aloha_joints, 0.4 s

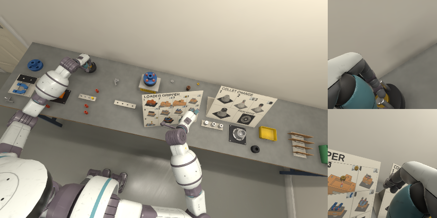R joints 4 65 19 134 24 -81 60, 568 -517 246, 30 -17 -94, 81 -48 35, 119, tips 21 -14 152, 30 130 154, 6 130 155. L joints 57 34 -32 89 22 -71 31, 865 296 86, 12 7 -99, -99 -9 -13, 11, tips 22 -36 153, 24 -79 155, 9 -55 87. Torso joints 520. Base. Camera 231 -329 1169, 37 -3 -93, 20 -97 11
[1.001, 0.588, -0.557, 1.550, 0.385, -1.243, 0.544, 0.09, 0.022, -0.036, 0.153, 0.024, -0.079, 0.155, 0.009, -0.055, 0.087, 0.069, 1.129, 0.329, 2.337, 0.425, -1.409, 1.041, 1.00, 0.021, -0.014, 0.152, 0.030, 0.130, 0.154, 0.006, 0.130, 0.155, 0.520, 0.000, 0.000, 0.000]

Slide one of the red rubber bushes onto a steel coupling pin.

[1.002, 0.588, -0.557, 1.552, 0.387, -1.246, 0.544, 0.08, 0.022, -0.038, 0.153, 0.023, -0.079, 0.155, 0.009, -0.055, 0.092, 0.069, 1.129, 0.329, 2.337, 0.425, -1.409, 1.040, 1.00, 0.021, -0.013, 0.152, 0.030, 0.130, 0.154, 0.006, 0.130, 0.155, 0.520, 0.000, 0.000, 0.000]
